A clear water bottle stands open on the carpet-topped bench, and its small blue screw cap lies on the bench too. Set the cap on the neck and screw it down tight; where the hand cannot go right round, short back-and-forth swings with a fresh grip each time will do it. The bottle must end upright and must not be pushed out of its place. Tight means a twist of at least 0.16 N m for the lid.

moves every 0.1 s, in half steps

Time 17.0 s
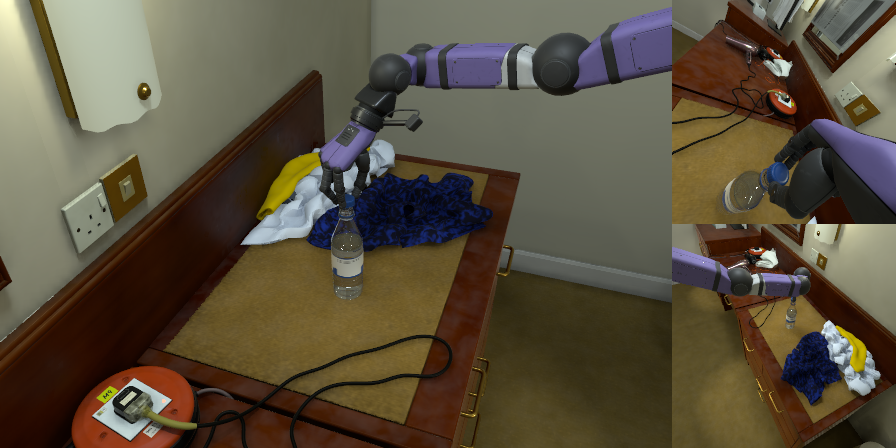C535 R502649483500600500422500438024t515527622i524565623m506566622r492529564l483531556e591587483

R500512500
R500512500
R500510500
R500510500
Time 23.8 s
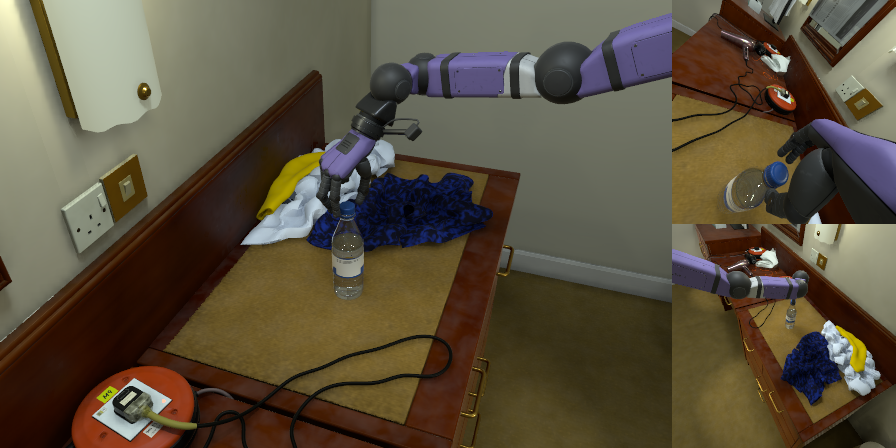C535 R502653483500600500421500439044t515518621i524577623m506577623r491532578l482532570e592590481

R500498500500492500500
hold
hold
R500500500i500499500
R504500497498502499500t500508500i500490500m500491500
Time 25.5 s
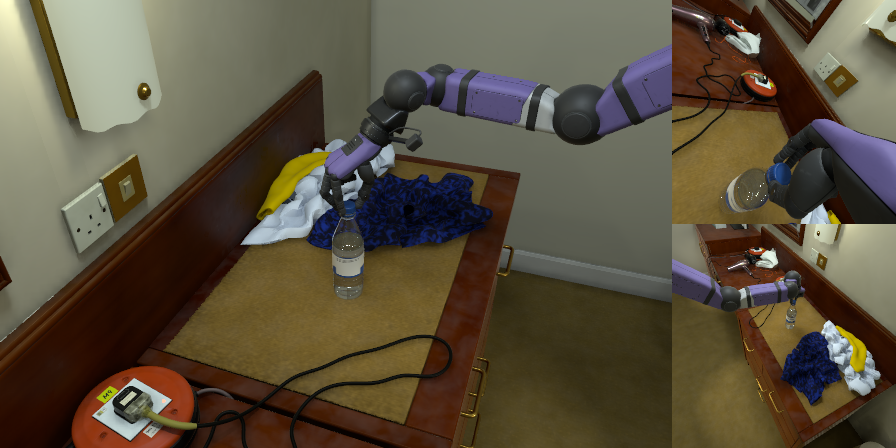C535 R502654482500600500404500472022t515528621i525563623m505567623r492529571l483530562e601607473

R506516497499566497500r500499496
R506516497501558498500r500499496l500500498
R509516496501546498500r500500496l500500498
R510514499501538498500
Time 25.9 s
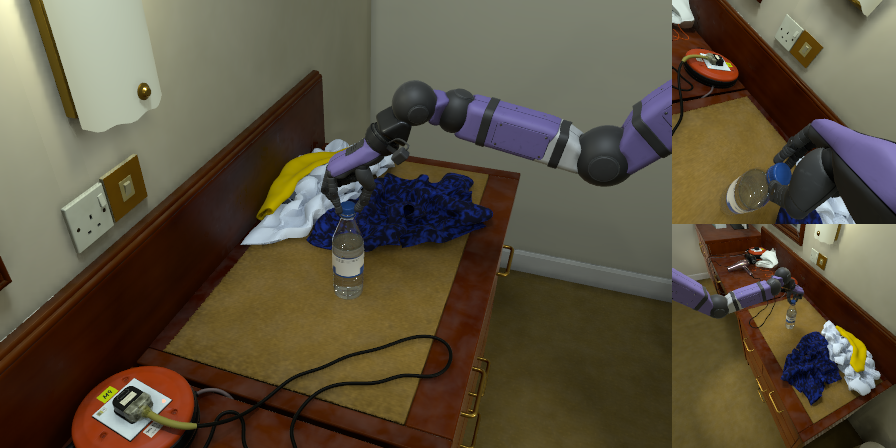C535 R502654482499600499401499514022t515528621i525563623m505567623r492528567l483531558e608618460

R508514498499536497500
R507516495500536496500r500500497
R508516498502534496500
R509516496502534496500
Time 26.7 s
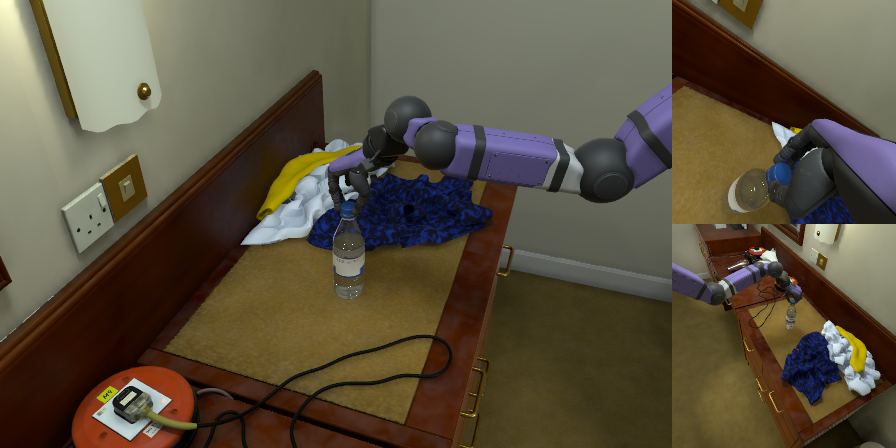C535 R502654483499600499423500564022t515528621i525563623m505567623r492529564l483531556e598613444

R507516495500564496500
R507516495500564496500
R507516495500560496500
R509516496500548496500
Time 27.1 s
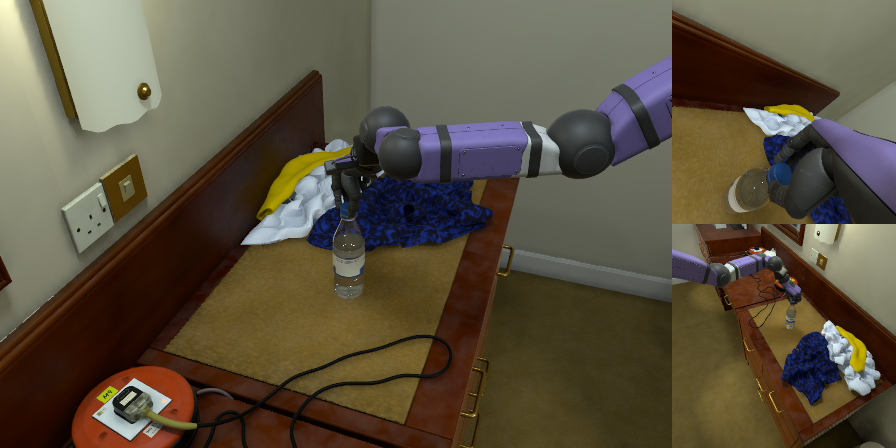C535 R502654482499600500466500594022t515528621i525563623m505567623r492529564l483531556e584598439

R509514496500534496500
R508506498499520497500
R504496497t501521493i497489498m500487496
R503496499498500499500t500508498i499496499m500495499r500500499
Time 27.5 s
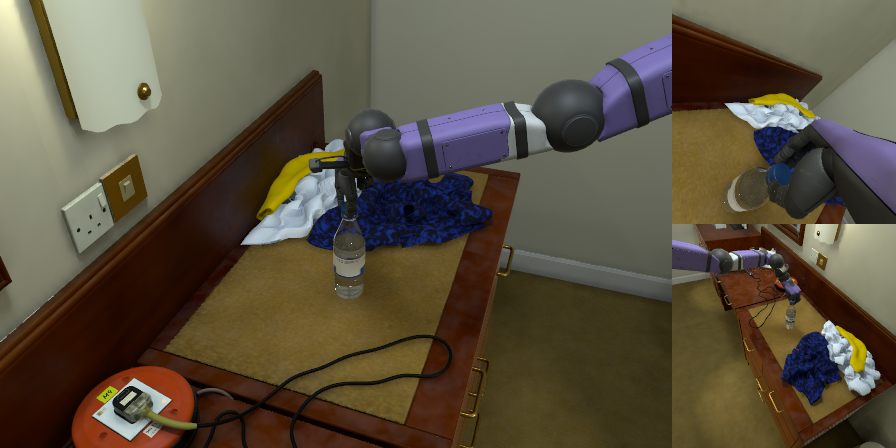C535 R503654482500600500482500598022t515528621i525563623m505567623r492529564l483531556e578588437

R500498500500496500500t500499500i500501500m500501500r500500499
R499498502500496500500t500499499i501504500m500502499r499500500
R500498500500494500500t500498500i501504500m500504500r499500500
R498498499500486500500t500497500i500504500m500504500r500500499
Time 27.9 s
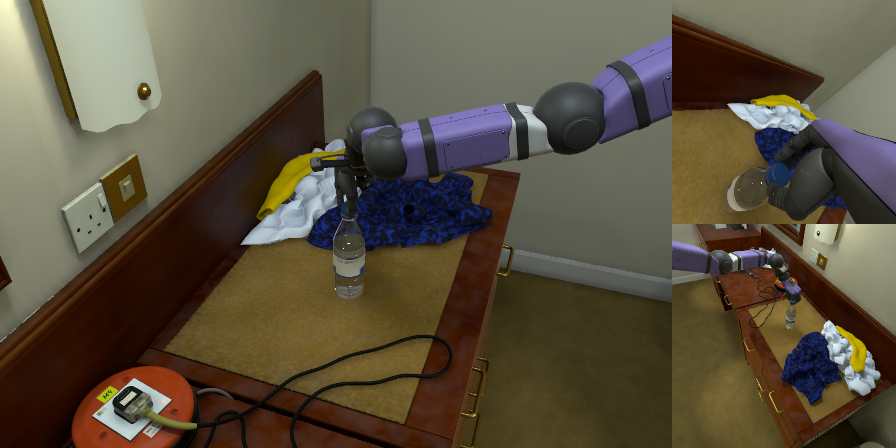C535 R502653482500600500479500598027t515525621i525566623m505569623r492528565l483531556e579590438

R500502500500476500500t500492500i500511500m500508500r500500503l499501504
R499502502500458500500t500494500m501507500l500500505
R502502501500442500500i499507499m501504500r499502509l500501509
R503502499500434500500i499502499l500500505
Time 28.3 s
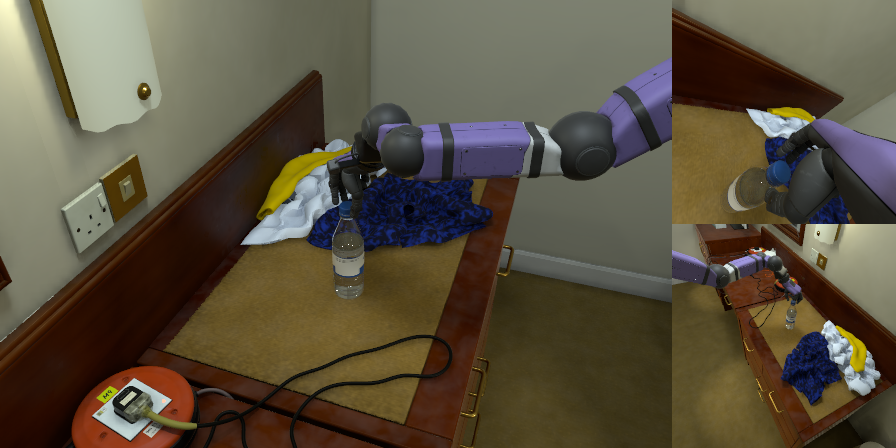C535 R502653482500600500450500587043t515519622i525577623m506577623r492529570l482531561e588603440

R500500500499432502500i499500500r500501504l500501508
R499498502501440503500r500501503
R504500502501448503500r500501503l500501505
R501500498499452502500r500501503
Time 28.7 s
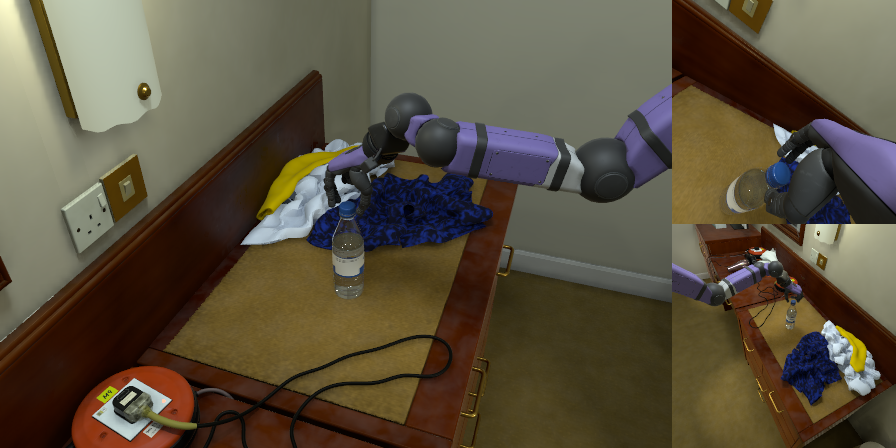C535 R502653482500600501417499556044t515518622i524577623m506577623r491531577l482532569e601616446

R502500501500460500500l500501502
R500500500500466500500
R498500499497466501500
R502502501497468501500
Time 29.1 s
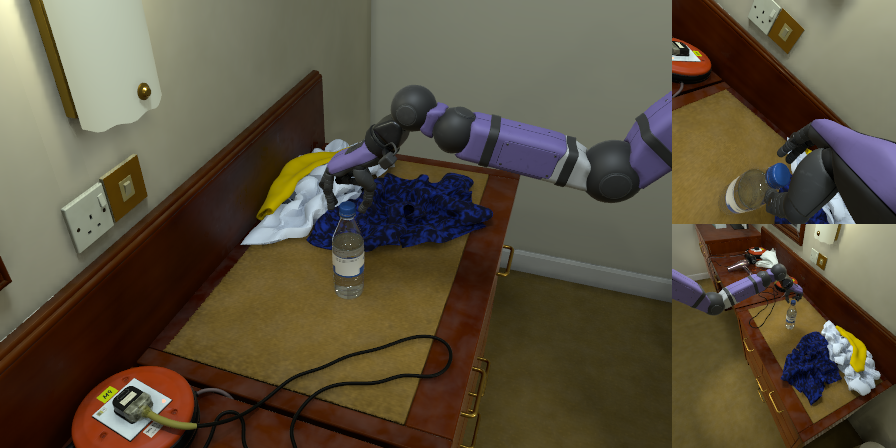C535 R502653482500600501405500530044t515518622i524577623m506577623r492531578l482532570e607619454

R502502501497468501500
R499502497497464501500
R500502500497460501500
R500502500497452501500
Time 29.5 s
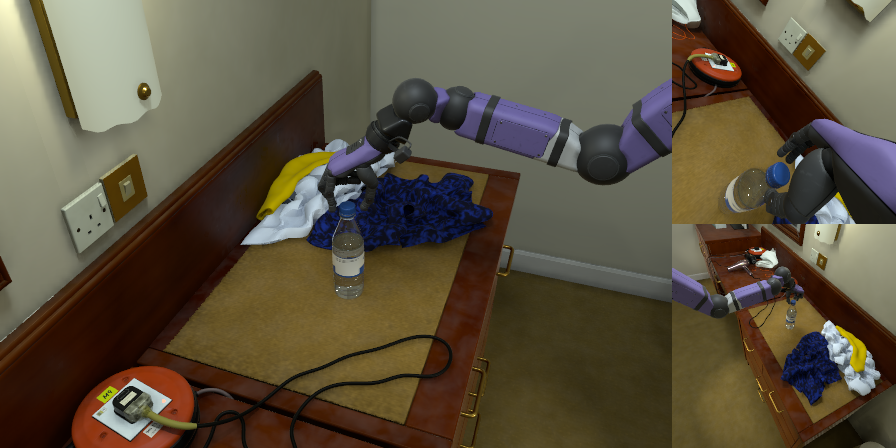C535 R503653483500600501400500504044t515518622i524577623m506577623r492531578l482532570e606616463

R497502501498442499500
R497500501496436498500
R500498500496436498500
R502498501496440498500
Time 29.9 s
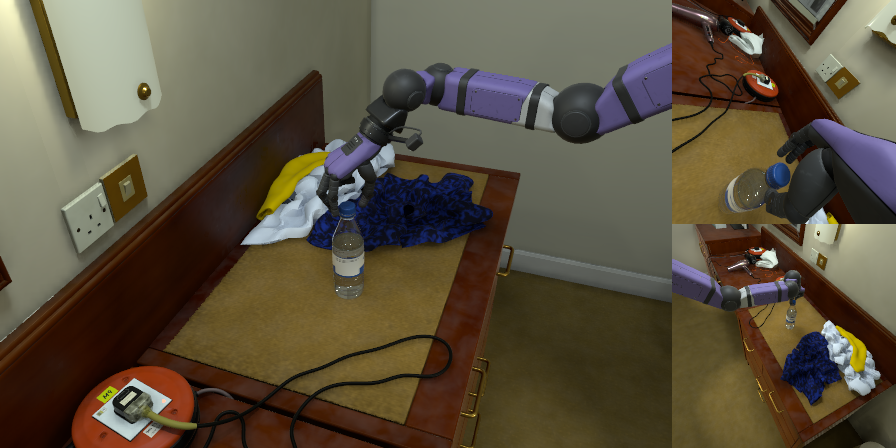C535 R502654483500600501409500459044t515518622i524577623m506577623r492531578l482532570e598602476

R501498498498454499500
R499496497497470501500
R502500496498484499500
hold
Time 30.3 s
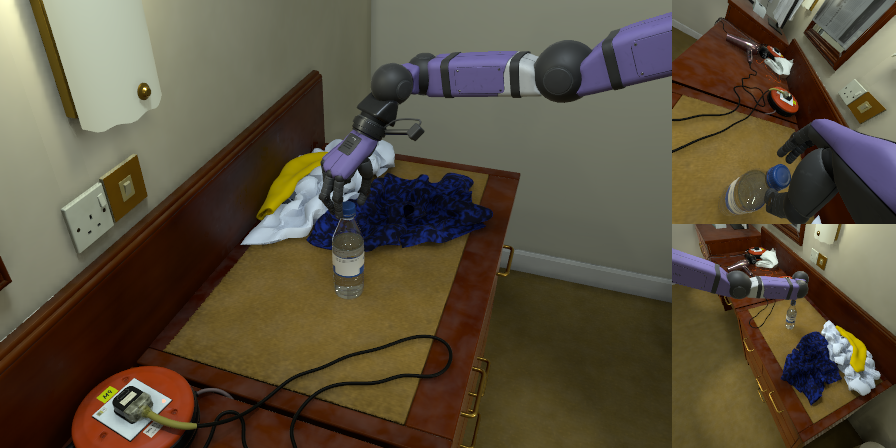C535 R502653482499600500422500437044t515518622i524577623m506577623r492531578l482532570e591589482

hold
hold
R497500505500502500500t500504500i500492500m500495500
R495500509500504500500t500511501i500485500m500488500
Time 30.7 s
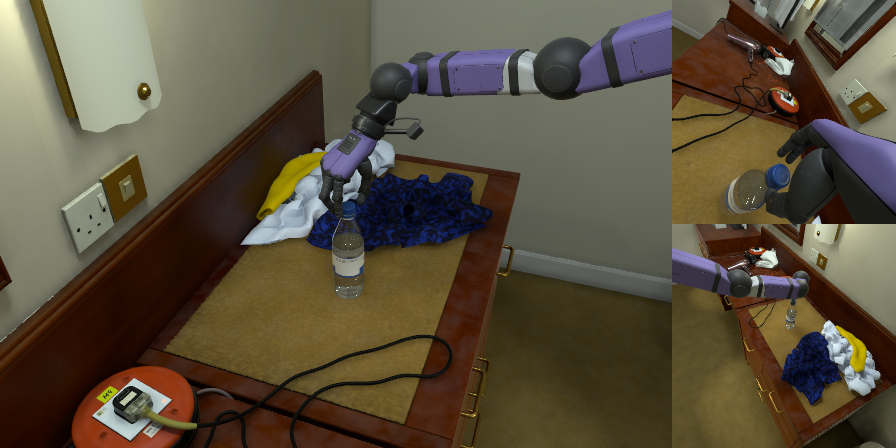C535 R502653483500600500422500438042t515519622i524575623m506576623r492531578l482532570e591588482

R497500505500504500500t500511500i500485499m500488500
R499500502500504500500t500511500i500492499m500488500
R500500500500506500500t500499500i499499500m500497500
R502502501500506500500t501512496i498493499m500496498r500499498l501500499
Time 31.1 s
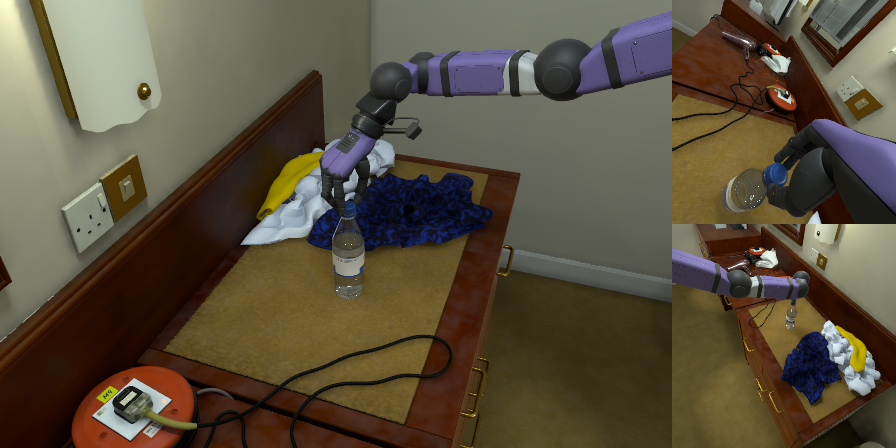C535 R502653484500600500420500441026t515524623i525566623m506566624r492531578l482532570e592589482

R505514498498506499500t503523491i498487497m499491495r500499496l501499496
R508522498498510499500l502499496
R508520498499518497500t503524491i498485496m500488495r500499496l502499496
R508518498499526497500t504525490i497484496m500487495r500499496l501499496
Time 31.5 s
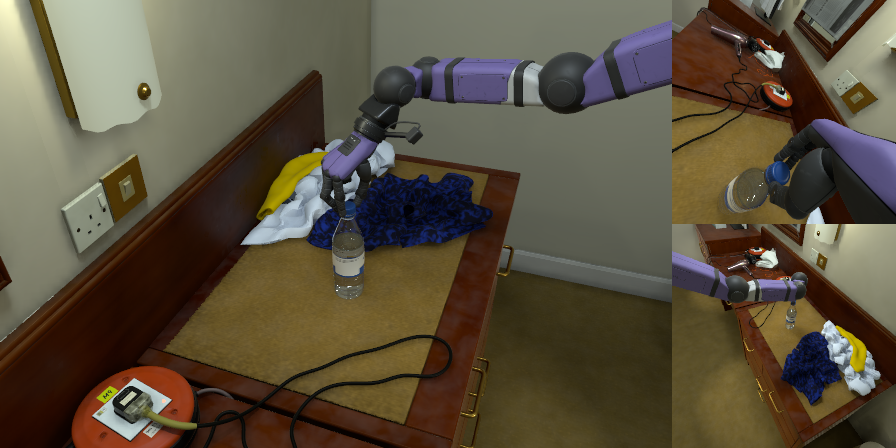C535 R502654483500600500415500447023t514527621i525565623m506566622r492530575l483531566e594595480

R508516498499540497500t504528489i496483495m500486494r500499496l501499496
R508516498499552497500t505528489r500499496l501499496
R507516495501558498500r500499496l501500496
R506516497501560498500r500499496
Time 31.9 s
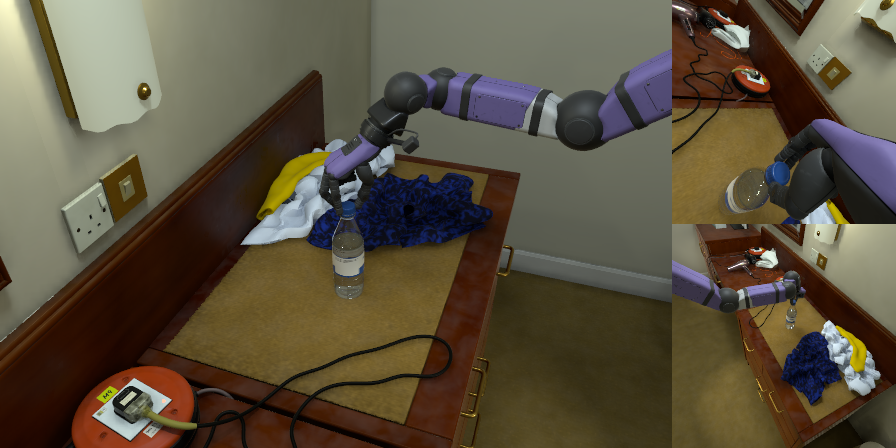C535 R502654483500600499402500480023t514527622i523565623m506565622r492529570l484530561e602609471

R509516496501556498500i498483495m499487495r500499496
R506514497501550498500r500499496l500500498
R509516496501542498500
R509514496499534497500
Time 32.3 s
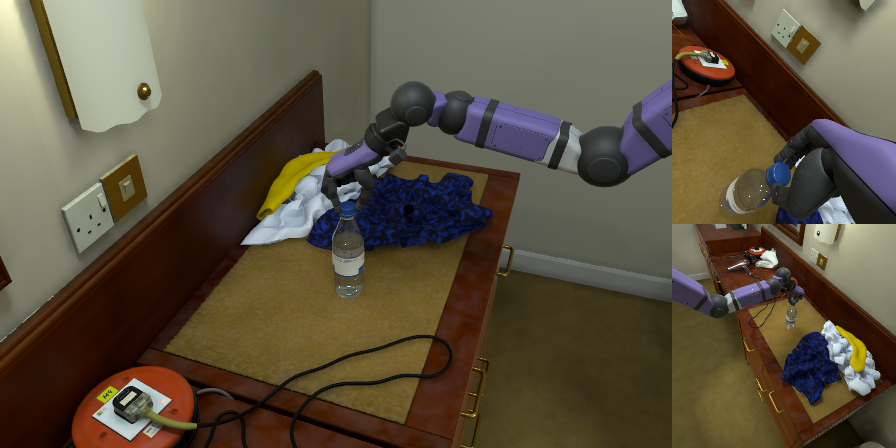C535 R502655483500600499401500517022t511527621i525563623m506566622r492528567l484530557e608618460

R503502499500500500500t510529488i497485496m500485494r500500497l500501500
hold
hold
Ri496482495m499487495r500501498
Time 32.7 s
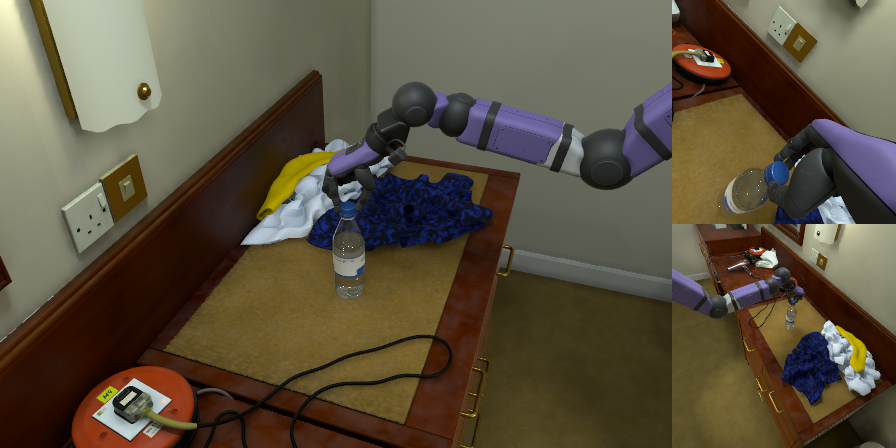C535 R502654483499600499401500517023t516527621i525565623m506565622r492528565l483531557e608618460

hold
Rt503528489
hold
hold
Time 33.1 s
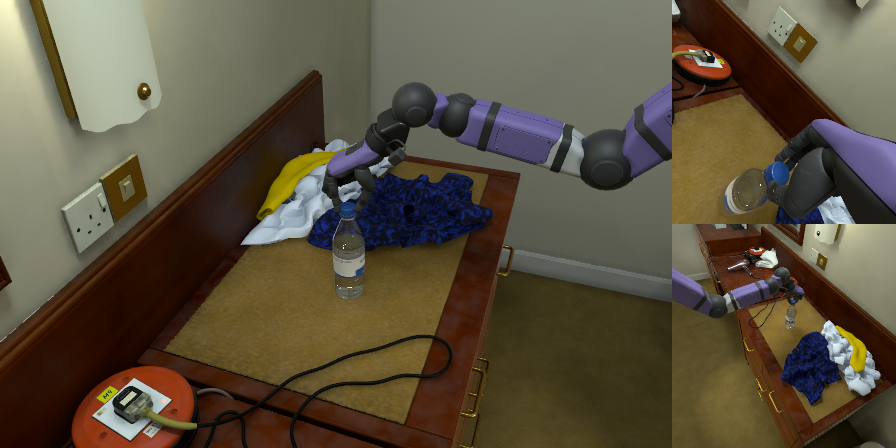C535 R502654483499600499401500517023t517527622i523565623m505564622r492529564l483531557e608618460

R500498500501498498500t501522492i499486496m501491496
R500492500501496498500t500508498i500495499m500497499r500500499
R499492502501494498500t500499500i500501500m500501500r500499500
R498494504500492500500t500498500i499502500m499502500r499500500
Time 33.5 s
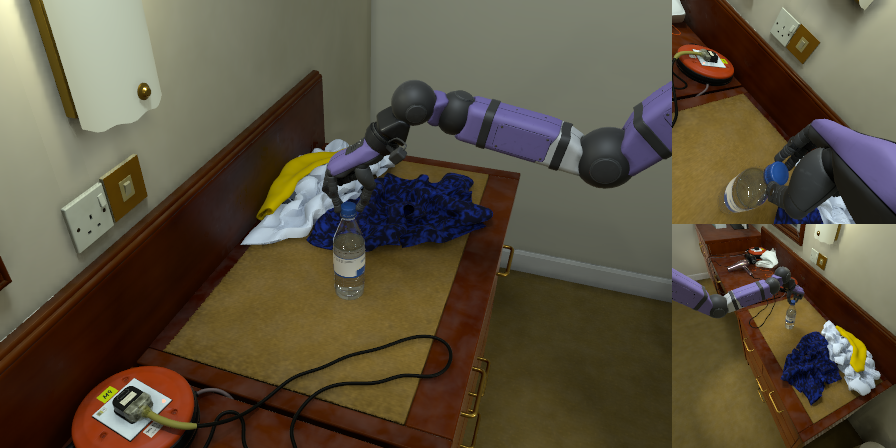C535 R502654483501600500401501514025t517525622i524566623m505566622r493528565l483531557e607617461

R496494503500486500500t500497500i499503500m500503500r500500499
R499498502500482500500t500497500i499504500m500504500r500501500
R499500502500482500500t499492499i500511499m501509500r500500503l500499505
R500500500497482501500t499493500i500509500r499502509l500499507
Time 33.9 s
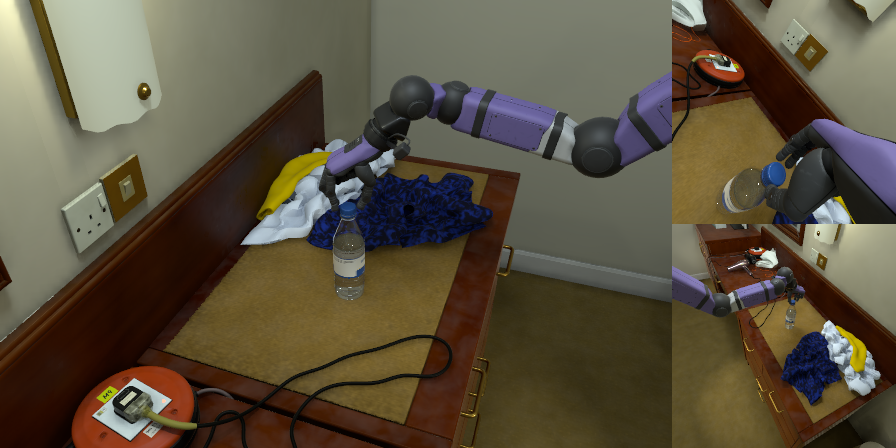C535 R502653483500600500400500503036t517521622i523572623m505571623r492529566l483531558e605615465

R501500503488482500500t499496500i501505500m501506500l499500506
R499500506478482499500t499500500r499501504l500501504
R498500508471482498500r500501503l500501503
R500500504472482496500r500501503l500501503
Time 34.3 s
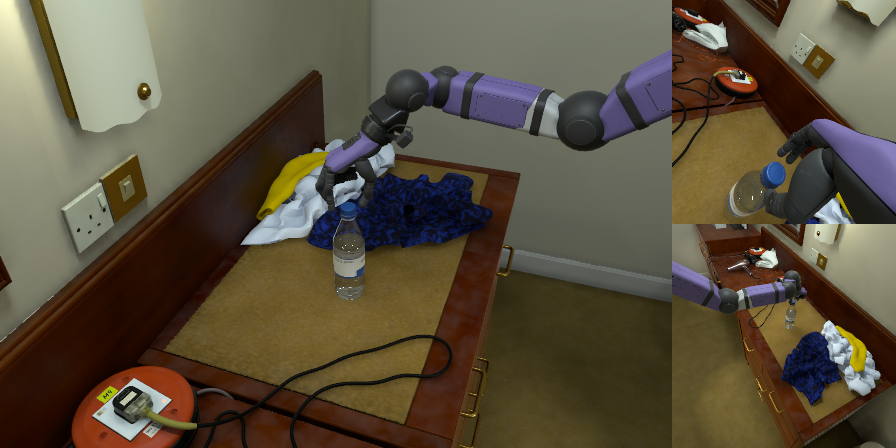C535 R502653484502599487401500489045t515517622i524577623m506577623r491530574l483531564e600606475

R502500501483490498500r500501503
Rr500501503l500501505
hold
hold
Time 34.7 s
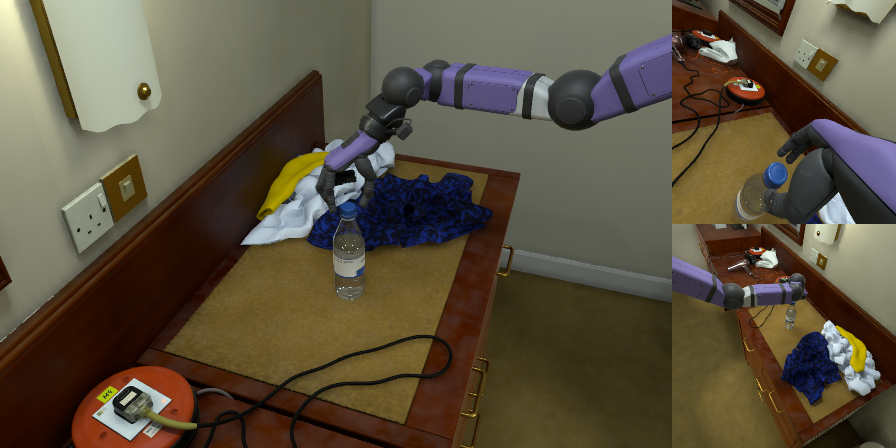C535 R502653484504598480401500484044t515518622i524577623m506577623r492531578l482532569e598600479

hold
hold
R501500498t500508501i500490500m500492501
R502500496498502499500t500511501i500486500m500489501
R502500496498504499500t500511500i500485499m500488500
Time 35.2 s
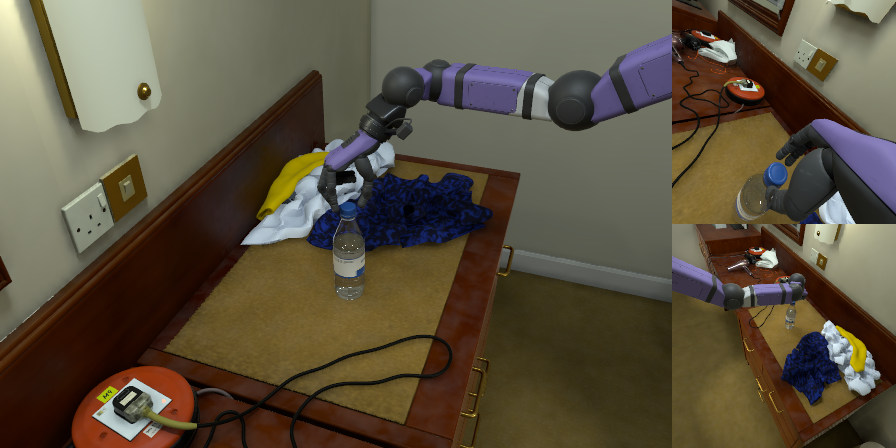C535 R502653483504598479401501485031t515524622i524569623m506570623r492532578l482532570e598601478

R498500499500506500500t500511499m500494499
R500500500500506500500t500501499i499497499m500498499
R500500500500504500500t501514495i498492498m500493497r500499498l500500499
R500500500500504500500t503527489i497485496m500487494r500499496l501499497
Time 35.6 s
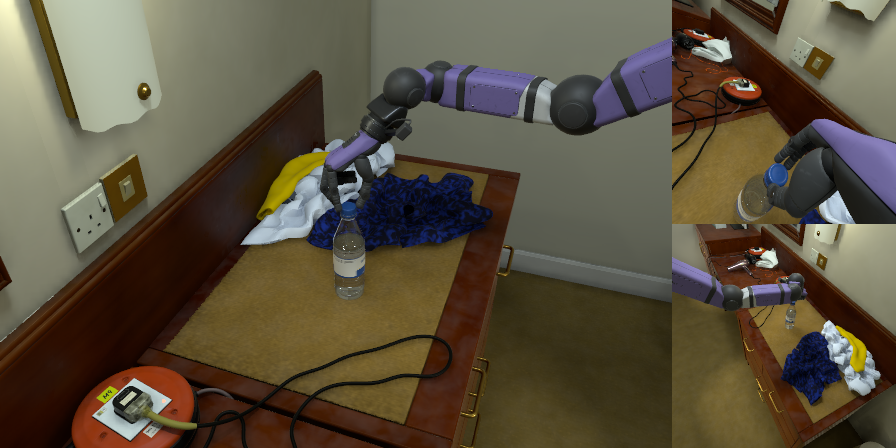C535 R502653483503598479401501489025t515525622i524566623m506566623r492532578l482532570e599602477

R501502498500504500500t505535484i497480495m499483493l501499496
R505512498500504500500r500499496l502499496
R508522498499506497500i497480494r500499496l501499496
R511526497t505533485r500499496l501500496
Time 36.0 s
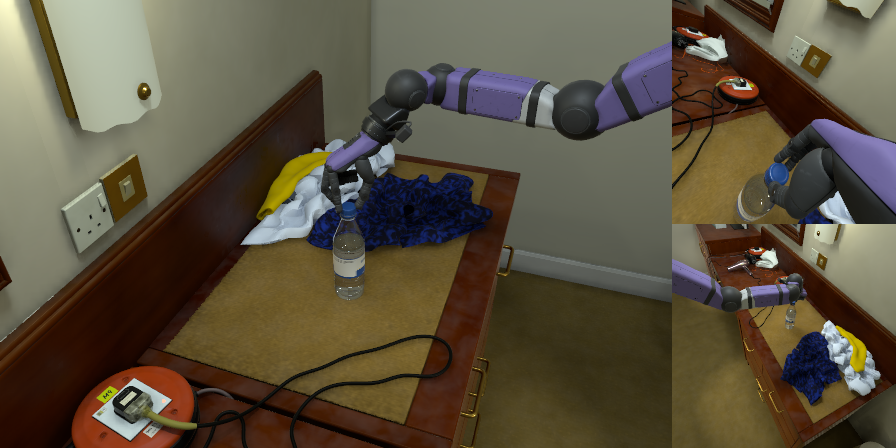C535 R502654483502598479400501493022t515527621i524565623m505564622r492530574l483531564e600604476

R512530495499506497500r500499496l501499496
R513530493499514497500m501484493r500499496l501500496
R513528493499522497500r500499496
R513528493500522496500t505532486r500499496
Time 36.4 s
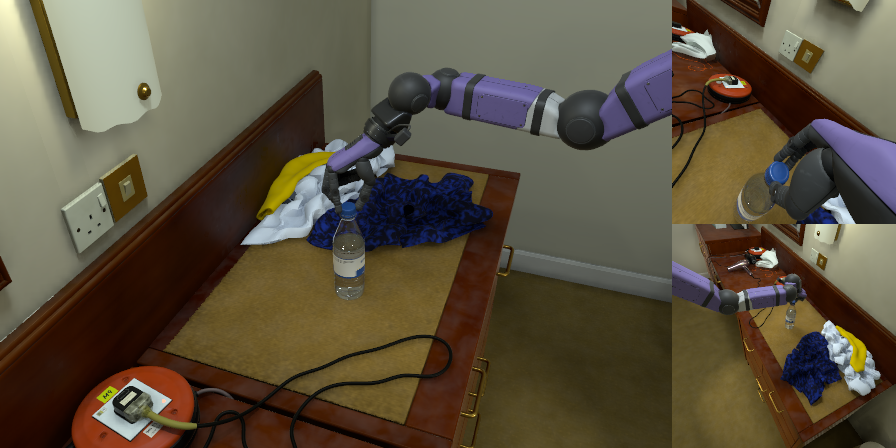C535 R502654483500598479400500502022t513528621i525565623m506565622r492529569l484530559e603609474

R512526491500516496500r500499496l500500498
R511526492499514497500
R513528493499514497500r500500496l500501499
R513526493500512496500
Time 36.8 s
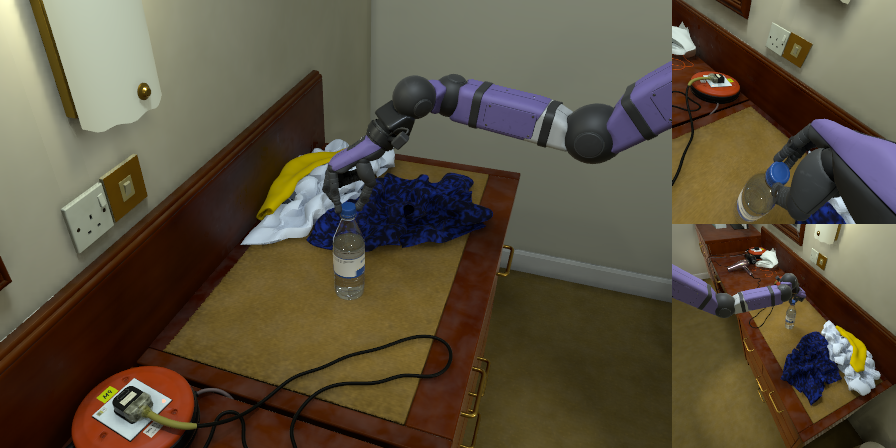C535 R502654483497598479401500514022t510528621i525564623m507565622r492528566l484530557e605613470

R511526492500512496500
R511528492499514497500
R513526493499514497500
R513526493497512496500
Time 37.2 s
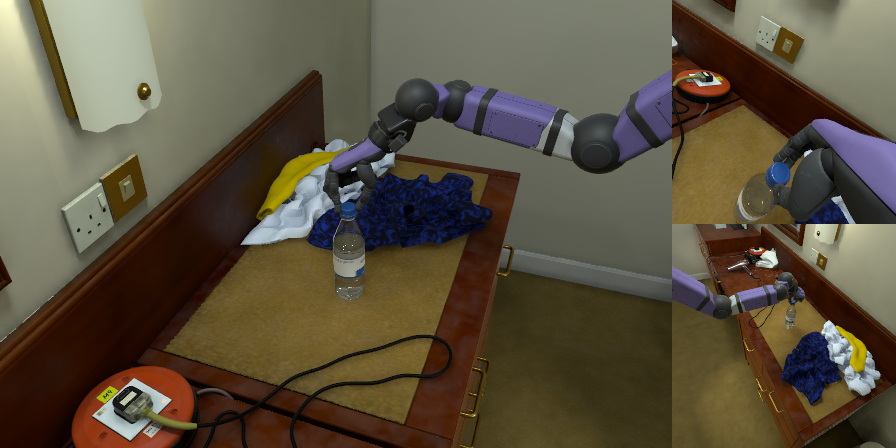C535 R502654483496598480403500523021t508528620i525564623m507566622r492528565l483531556e607615467

R510526494497512496500
R510526494500514496500
R511526492500514496500
R511526492499512497500
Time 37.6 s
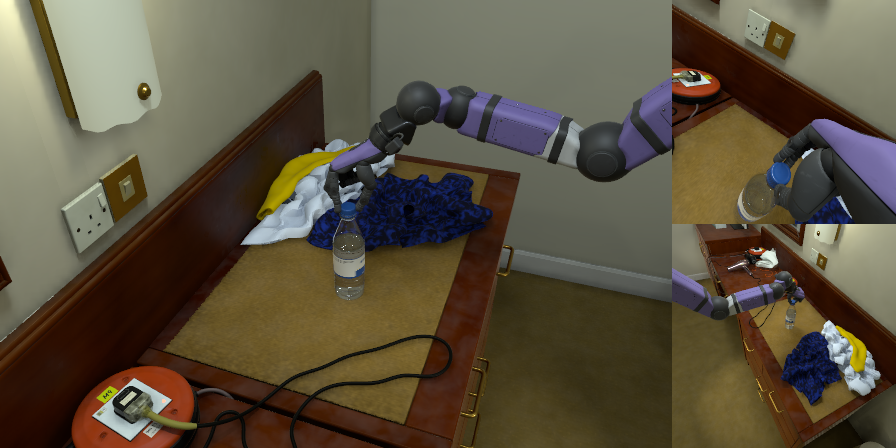C535 R502654483494598480405500531021t507528620i525563623m507566622r492528565l483531556e609618464

R511526492497512496500
R511526492498514495500
R510526494500514496500
R512526495499514497500
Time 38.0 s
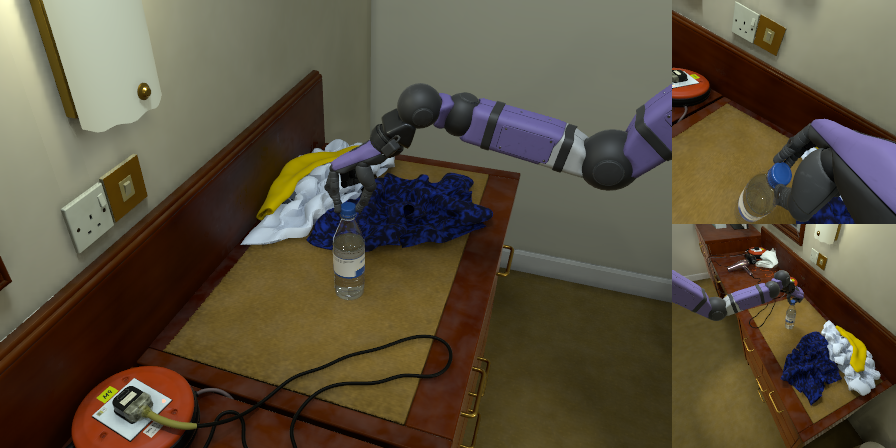C535 R502654483492598481408501540021t506528620i525563623m507566623r492528565l483531556e610620461

R512526495499514497500
R510526494498522495500
R510526494498530495500
R511526492499528497500
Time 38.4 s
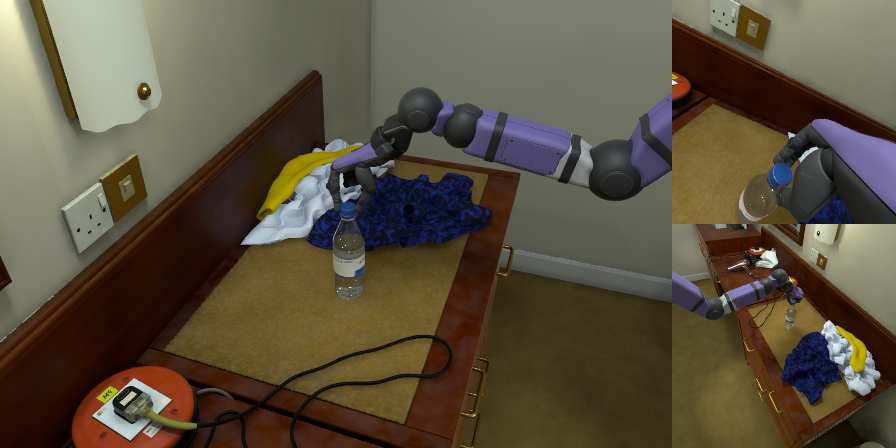C535 R502654483489598482416501554020t504529620i525562623m508567623r492528565l483531556e611622455

R503502499500490500500
hold
hold
Rt510532486r500501498
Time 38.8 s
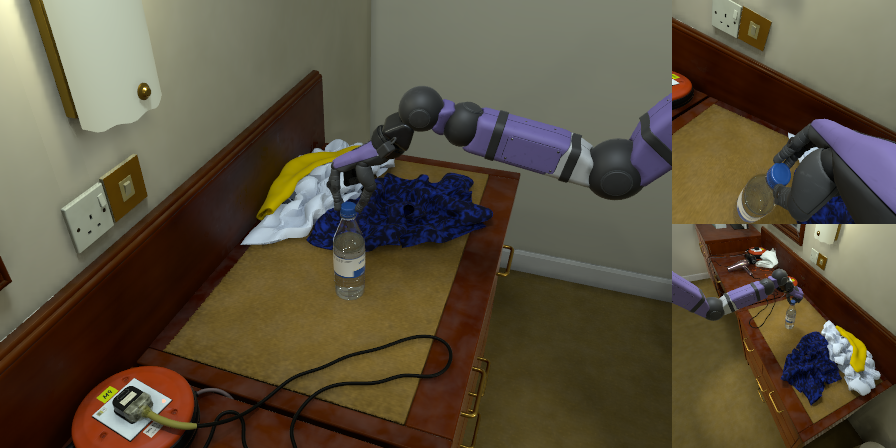C535 R502654483490598482413500550022t508528621i525563623m507566622r492528565l483531556e611621457

hold
R502502501500498500500t505519494i498490498m499491497r500500499
R500498500500496500500t501502500i500499500m500499500r500499500l500500501
R499494502500496500500t501498500i500501500m500501500l500500501
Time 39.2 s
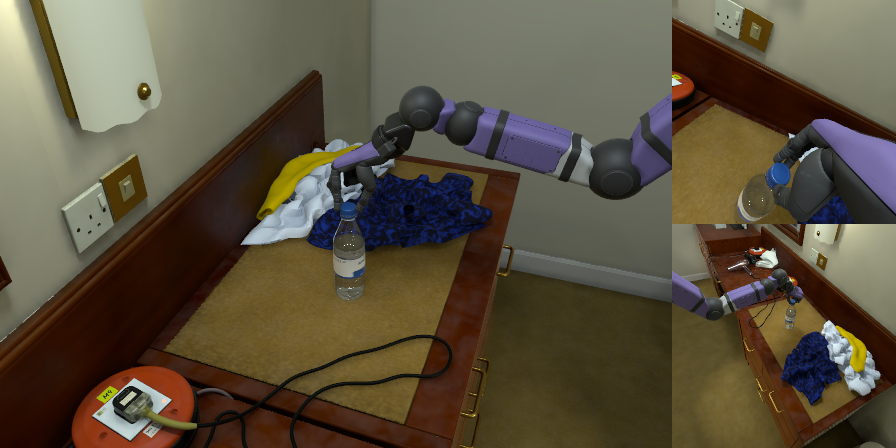C535 R502654483490598482413500548023t507527621i525564623m507567623r493529565l483531556e611621457

R499496502500494500500t501497500i500503500m500502500l501500500
R499498502500488500500t501497499i500506500m500504499l500500499
R498498504500482500500t502494500i500508500m500507500r500500503l500500502
R499500502500480500500t504493501i499510500m500509500r499501506l499500505
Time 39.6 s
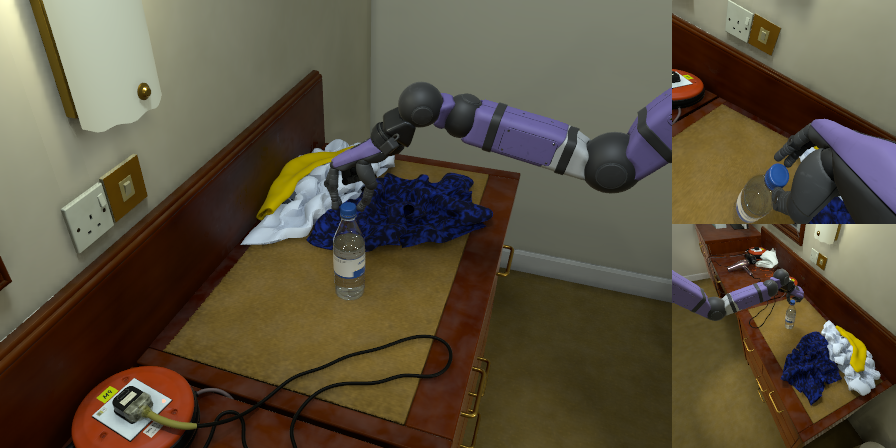C535 R502653483492598481409500541033t508522621i525570623m507571623r493528565l483531556e610619461

R500500500500480500500t505495501m500506500l499500510
R500502500498482499500t505498501r499502508l499501507
Rm499500500r500501505
Rr500501503l500501502
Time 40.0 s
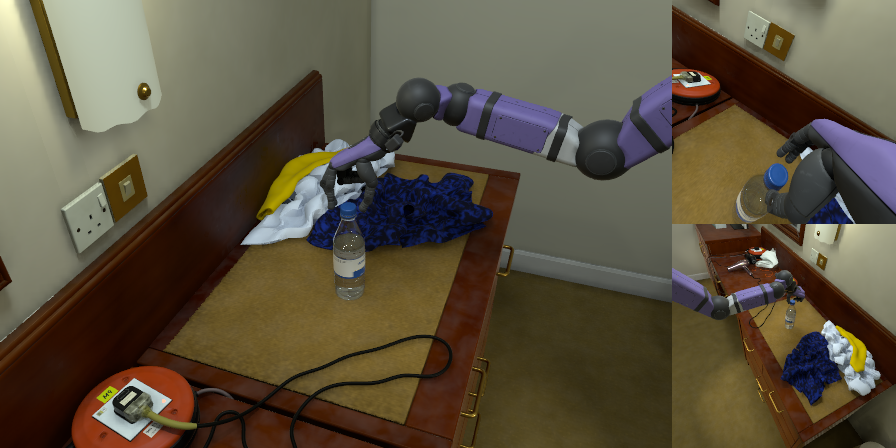C535 R502653483494598480405500530044t514518622i524577623m507577623r492530574l482532565e608617465

Rt501500500r500501503l500501505
Ri499500499
R502500501t501508500i499487500m500493500l500500504
R503500499500502500500t500512500i500485499m500488500r500501501
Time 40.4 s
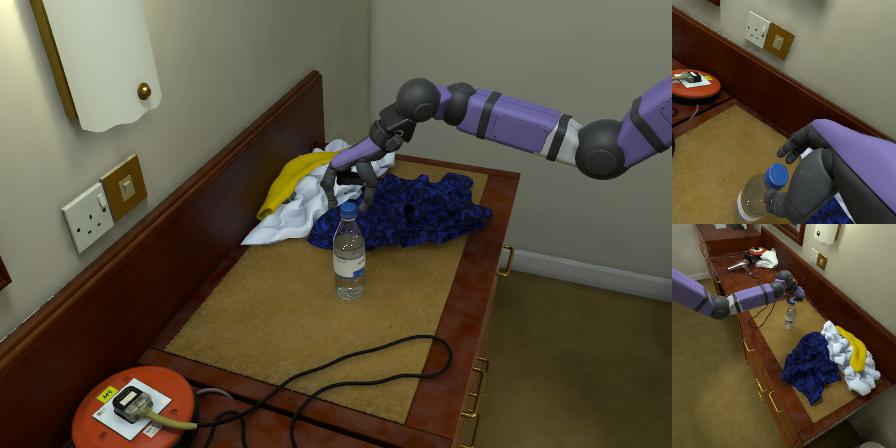C535 R502653483494598480405501530043t515518622i524576623m506577623r492531577l482532569e608617465

R503500499500504500500t500512500i500486499m500488500
R501500498500506500500i500496500m500489500
Rt502510496i498492498m500498498r500500498l501500499
R501502498500504500500t503521492i497487497m500494496r500499496l501499496
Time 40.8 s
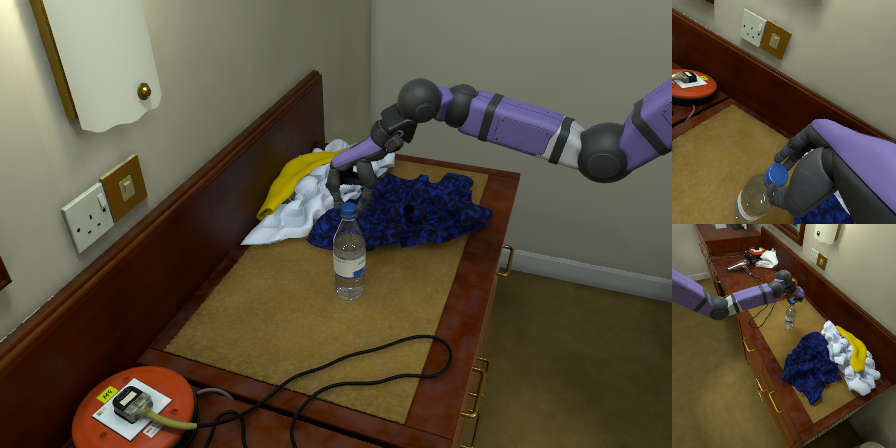C535 R503653483494598480406501533025t514525623i525566623m506565624r492532578l482532571e608618464

R501502498500504500500t503524490i497486496m500493495l502499496
R501500498500504500500t504524491i498483496m500489496r500499496l502499496
R503504499500504500500r500499496l502500496
R505516498501506498500r500499496l501499496
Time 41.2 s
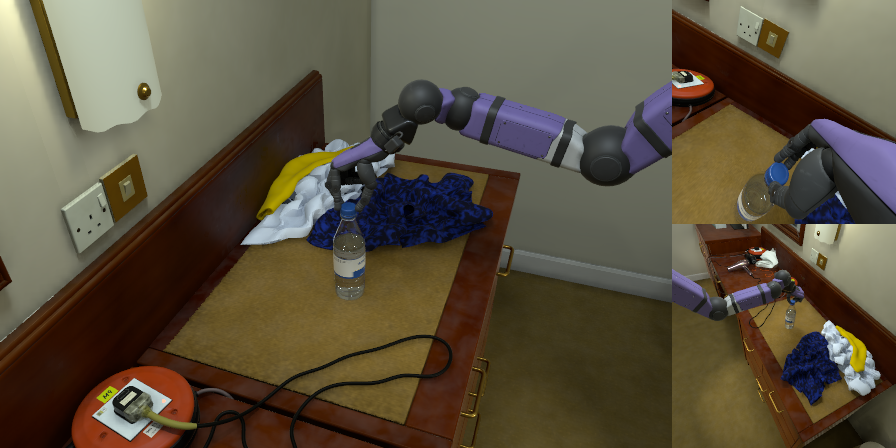C535 R503653483493598480407501536023t514527622i525565623m506566622r492530574l483531565e609619463

R510524499499506497500t504525490i496483495m499489496r500499496l501499496
R512528495499504497500t505529488i496482495m499488495r500499496l501499496
R514528496500508496500t506532487i496480494m499487495r500499496
R512526495500518496500t505533486i496479494m499485494r500499496
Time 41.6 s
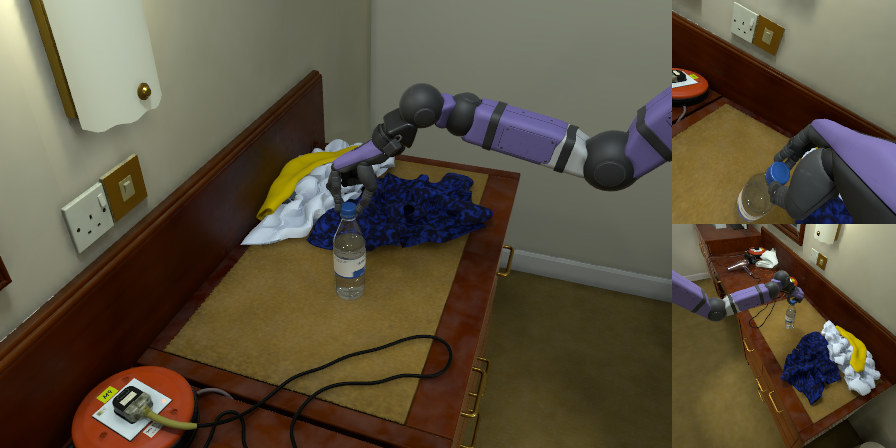C535 R503654483492598481409500540022t514527621i525565623m506565622r492529569l484530560e611620461

R510526494499528497500r500499496l500501499
R511526492499532497500r500500496l500501499
R513526493500532496500
R503502499500498500500t508532486r500500497l500501499
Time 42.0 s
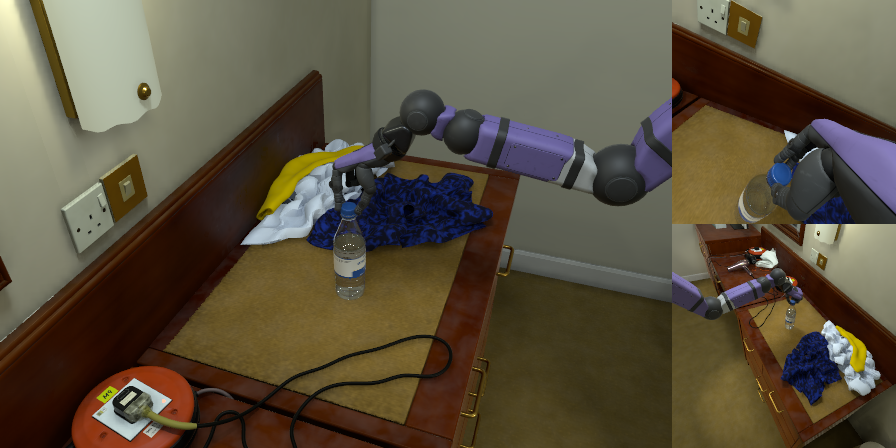C535 R503654483488598483419500559022t510527621i524563623m505565622r492529566l483530558e611622453

R503502499
hold
hold
hold
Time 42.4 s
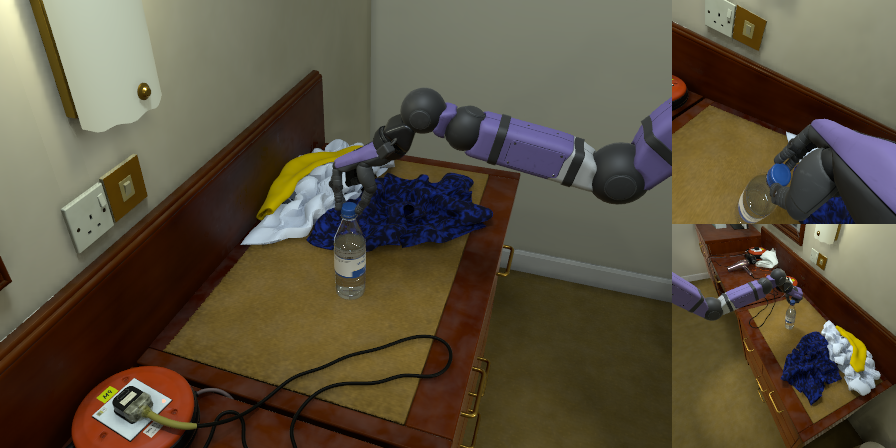C535 R503654483488598482415500553022t512527621i524563623m505565622r492528564l483531556e611622455

R505512498499500497500
R509520496500502496500
R509524496500504496500t506533485m501486494r499501498
R509526496500506496500
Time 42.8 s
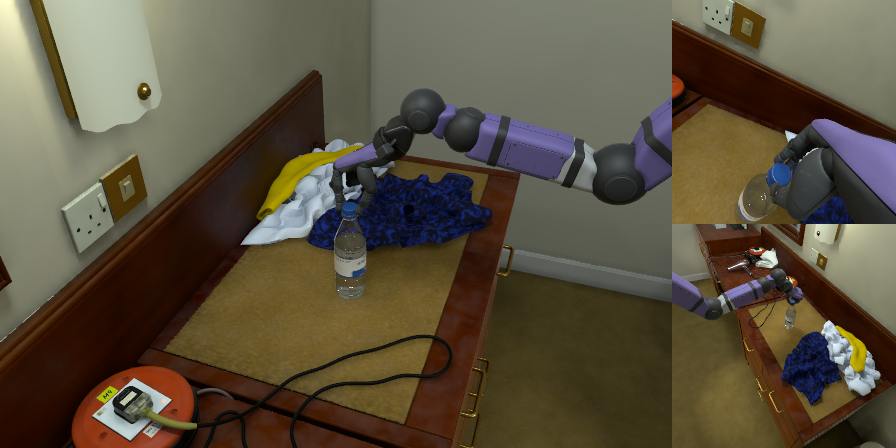C535 R503654483489598483416500555022t512527621i524563623m505565622r492528564l483531556e611622455

R509526496498514495500
R510526494497520496500
R511524492499524497500
R511526492500528496500
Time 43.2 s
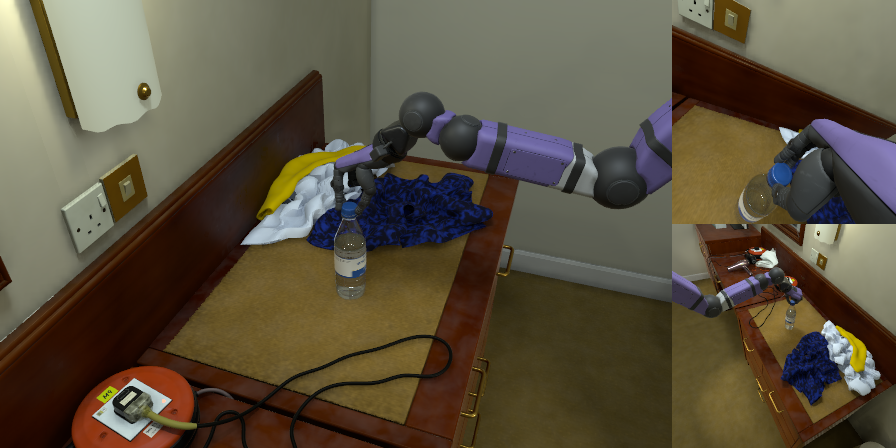C535 R503654483487598484424500565022t509527621i524563623m506566622r492529564l483531556e609622450

R509526491500528496500
R508526493500526496500
R510526494500520496500
R510526494500514496500
